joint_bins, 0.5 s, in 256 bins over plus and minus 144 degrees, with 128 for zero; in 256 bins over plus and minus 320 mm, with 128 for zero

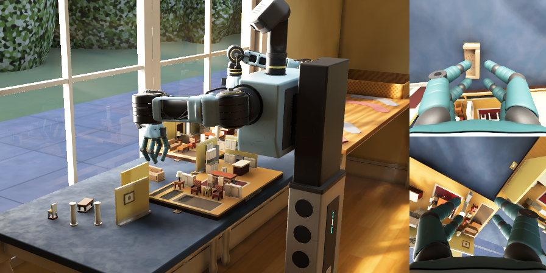R joints 84 81 -69 115 -85 103 94, 401 -361 200, 0 0 -100, -50 86 0, 57, tips 19 -36 131, 19 37 131, -19 36 131, -19 -36 131. L joints 85 12 -94 73 -93 84 -34, 515 15 64, -1 0 -100, -10 -100 0, 21, tips 19 19 131, 19 -18 131, -19 -19 131, -19 18 131. Torso joints 650. Base. Camera -652 1514 671, 52 -81 -27, -84 -54 1

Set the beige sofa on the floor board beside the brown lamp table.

128 128 128 128 128 128 128 130 128 128 128 128 128 128 128 128 128 128 128 128 127 128 127 127 127 127 128 48 128 128 128 128 128 128 128 128 128 128 128 128 128 128 128 128
